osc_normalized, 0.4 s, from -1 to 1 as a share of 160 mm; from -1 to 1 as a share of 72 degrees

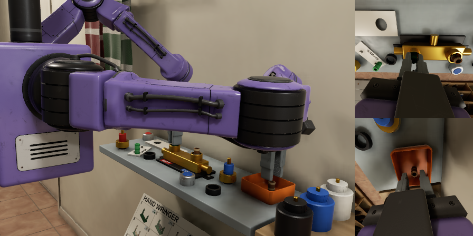R 526 -269 59, 0 0 -100, 100 7 0, 28. L 457 45 72, 0 0 -100, -10 -99 0, 15. Base. Camera -95 -771 347, 55 81 -21, 83 -56 3

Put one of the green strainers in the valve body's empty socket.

[-0.096, 0.339, 0.129, 0.000, 0.000, 0.000, 0.40, 0.000, -0.002, 0.002, 0.000, 0.000, 0.000, 0.40, 0.000, 0.000, 0.000]
